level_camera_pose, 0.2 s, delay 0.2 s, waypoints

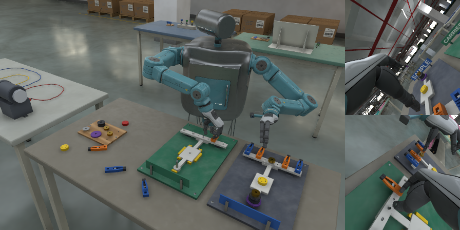R 192 686 984, -17 98 12, 83 21 -51, 16, tips 15 23 124, 16 65 123, 7 43 74. L 384 616 833, -13 71 -69, 39 68 62, 96, tips 15 12 123, 21 -106 124, 4 -106 125. Base. Camera 748, 1 51 86, 100 -2 0
R548671496483598512583521449016t500500500i500500500m500500500 L596654458487571431539568562096t500500500i500500500m500500500 B500500500

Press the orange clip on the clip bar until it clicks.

R547675496482597514583523449021i499510504
